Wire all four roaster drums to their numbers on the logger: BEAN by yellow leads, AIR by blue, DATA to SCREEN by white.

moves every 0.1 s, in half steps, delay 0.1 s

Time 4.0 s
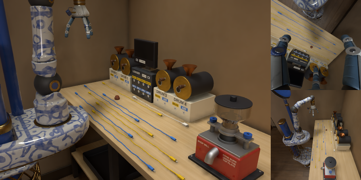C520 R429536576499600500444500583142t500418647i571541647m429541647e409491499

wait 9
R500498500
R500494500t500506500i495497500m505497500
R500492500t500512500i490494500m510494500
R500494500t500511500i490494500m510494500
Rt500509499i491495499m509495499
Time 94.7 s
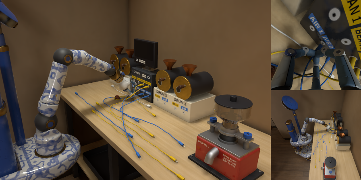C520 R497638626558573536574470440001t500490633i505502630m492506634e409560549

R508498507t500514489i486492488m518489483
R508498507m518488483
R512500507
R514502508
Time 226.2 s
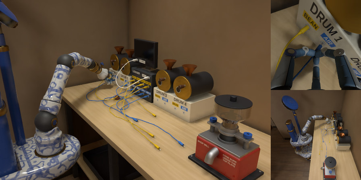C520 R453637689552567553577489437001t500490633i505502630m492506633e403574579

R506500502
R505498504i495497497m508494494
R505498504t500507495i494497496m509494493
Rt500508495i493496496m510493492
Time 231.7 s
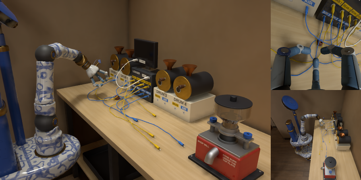C520 R448621628565576511527490404030t500477633i520511632m480511632e389555542

R529490382491538507500
R534494380491538507500
R538496381491538507500
R541496383488538508500
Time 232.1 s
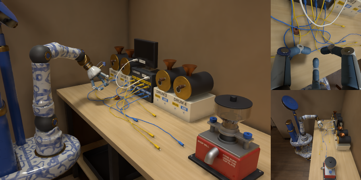C520 R454619597560579487498486401030t500477633i520511632m480511632e387553531

R545498384488538508500
R551500387489536506500
R555502386489536506500
R558504390489536506500
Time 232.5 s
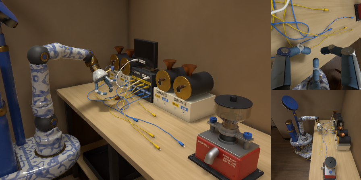C520 R464618572549580466472478407030t500477633i520511632m480511632e387553527

R559504392490534504500
R560506395490524503500
R562506396493514501500
R565508395
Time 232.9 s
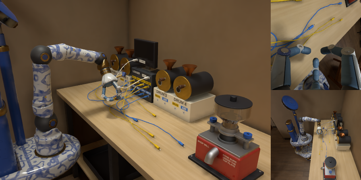C520 R476620548536579451453470417030t500477633i520511632m480511632e390553529

R567510395
R567512394
R567512394
R569514394
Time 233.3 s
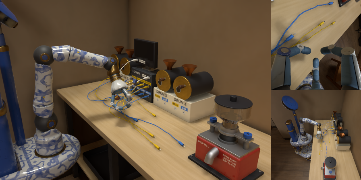C520 R490622525534579449451469419030t500477633i520511632m480511632e394554530

R568518396
R564520403
R559522409
R552524422
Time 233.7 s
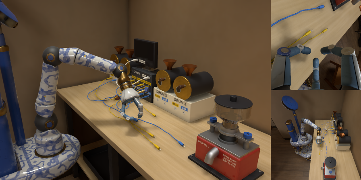C520 R504626503534579449451469419030t500477633i520511632m480511632e403556533

R543526431
R537528442
R532530455
R524530469500500500500
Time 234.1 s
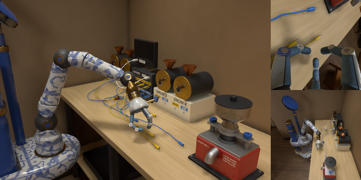C520 R512631489534579449450469419030t500477633i520511632m480511632e415559535

R515524480
R506514492
R502506496
R501502498
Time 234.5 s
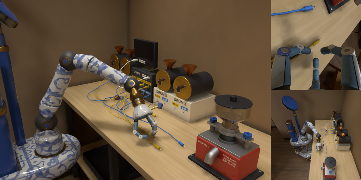C520 R517637483534579449450469419030t500477633i520511632m480511632e420561535

hold
hold
R509510493500502500500t500504500i498499500m502499500
R519522486500506500500t500506500i496498500m504498500
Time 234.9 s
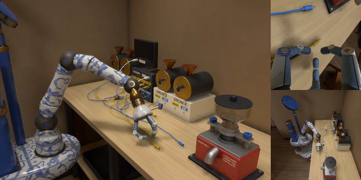C520 R517638483534579449450469419029t500477633i520511632m480511632e421562535

R522530483500508500500i496498500
R519530484500508500500t500504500i496498500m504498500
R513526488500506500500t500500499i499499499m501499499
R507520494t500502499i496498498m504498498
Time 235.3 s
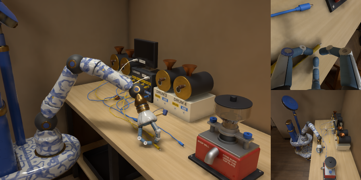C520 R521644479531579447446469422019t500483633i515509632m484509632e428566536

R502514496t500503500i496498500m504498500
R500508500
R500506500t500503501i497498501m503498501
R499506497t500504501i496498501m503497501
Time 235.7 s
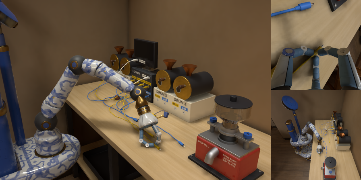C520 R522646479531579447445470422012t500486632i512507632m488508632e430567536

R499506497i496498500m503497500
R499506497t500504500i496497500m504497500
Rt500501498i498498498m502498498
Rt500503497i495497497m504497496
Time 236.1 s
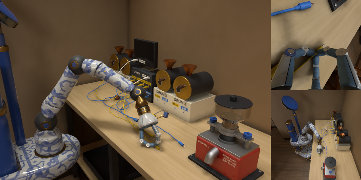C520 R522646479531579447445470422006t500489633i510505633m491506633e430567536

Ri496498497
Rm504497496
Rt500504497m505496496
Ri498499500m506496495
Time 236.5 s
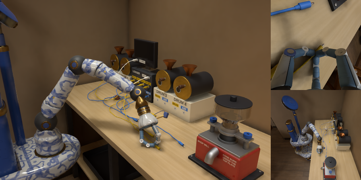C520 R522646479531579447445470422004t500489632i507504630m491506633e430567536

Rt500505496m506495494
R500504500
R499490502t500506496i496498500m508494493
R496476505
R488460514i494497497m508495494
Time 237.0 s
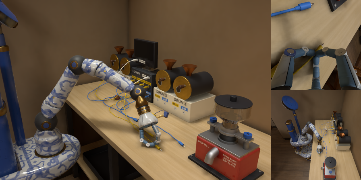C520 R522646479531579447445469422003t500489632i507504630m491506632e430567536

R482454527t500505497i496498498m506495495
R472454542
R461456558
R451456573i496498498m507495495
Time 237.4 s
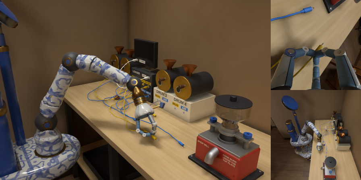C520 R517635486531579447446469422002t500490632i505503630m492506632e423563537

R444462585t500506496i495497497m508494494
R437468595t500507496i494497496m509494493
R433472600m510493492
R432476602t500508495i493496496
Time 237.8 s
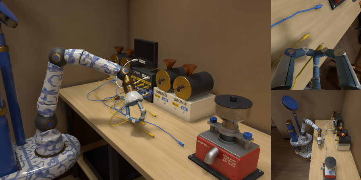C520 R504627506532579447446469422001t500490632i505503630m492506633e407557537

R432480602
R431482606
R431484606500500500500
R435488601502494501500
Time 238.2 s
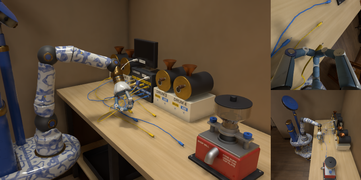C520 R489623528532579447446469422001t500490633i505503630m492506633e396554533

R436490599502484501500
R436490599504474502500
R433490605506466500500
R435492607506462500500
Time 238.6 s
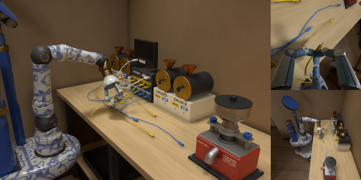C520 R475620550540579454458471414001t500490633i505503630m492506633e390553528

R438494609504460500500
R442494610504460500500
R441496612507460499500
R445500614507460499500
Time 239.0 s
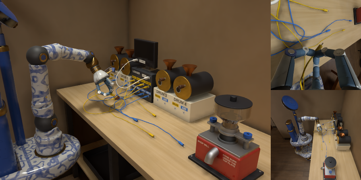C520 R462619574552580470485474405001t500490633i505503630m492506633e387553525

R449502613505460498500
R452504617505458498500
R456506618506458496500
R464510619506460496500
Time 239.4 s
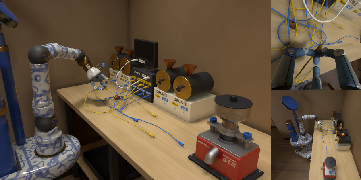C520 R452620599560579490513478403001t500490633i505503630m492506633e386553529

R468514621506460496500
R474518621506458496500
R480520622506458496500
R491524622507458494500
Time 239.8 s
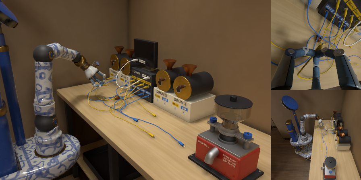C520 R445623626562577511540480411001t500490633i505503630m492506633e388554540

R498526620507460494500
R511528610507462494500
R522530600507464494500
R533530583507468494500
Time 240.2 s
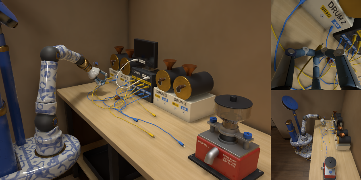C520 R446628651560574531563481425001t500490633i505503630m492506633e391558554

R544528568506470496500
R547526549504474495500
R547522534504480495500
R541516521503488497500
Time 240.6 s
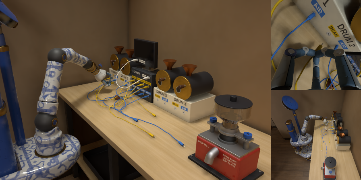C520 R453634663555572543575480437001t500490633i505503630m492506633e396562563

R532512511
R519506506t500507495i494497496m509494493
R510502502t500506496i496498498m508495494
hold
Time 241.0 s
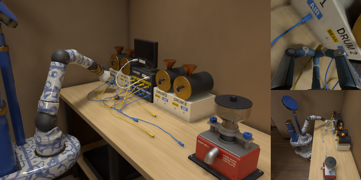C520 R460636667554570547578480440001t500490633i505503630m492506633e400564565

hold
R500500500
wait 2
R506498507
R513496512501502498500
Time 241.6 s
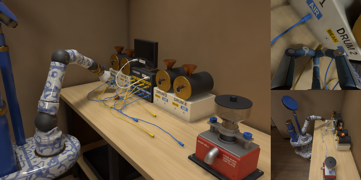C520 R461637667554570547578480440001t500490633i505503630m492506633e400564566

R514494514
R512494513503502499500
R513500510503502499500
R513506505501500498500
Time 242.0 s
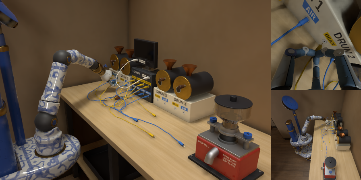C520 R463636670555569547577480439001t500490633i505503630m492506633e401566568

R512506503
R508504501
R508504501
R507504503
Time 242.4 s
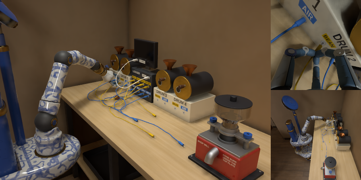C520 R466637671555569547577480439001t500490633i505503630m492506633e402567569

R505502504
R505498504i495497497m508494494
R506498502t500507495i494497496m509493493
R506500502t500508495i493496496m510493492
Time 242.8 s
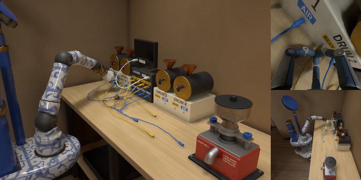C520 R466637671555569547577480439001t500490633i505503630m492506633e403568570

Rt500508494i493496495m511493491
hold
hold
hold
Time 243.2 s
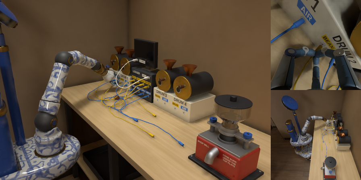C520 R467637672555569547577480439001t500490633i504503630m491506633e403568570

R506500500t500512492i489494491m515490487
R510500502t500514490i487492489m518489484
R513500505i487492488
R512500507t500514489i487492488
R515500506m518489483
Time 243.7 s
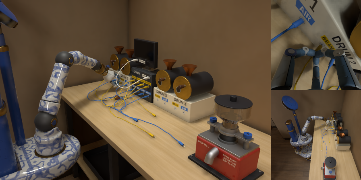C520 R467637672555569547577480439001t500490633i504502630m491506633e404568571

R519502508
R520500508
R521500511
hold
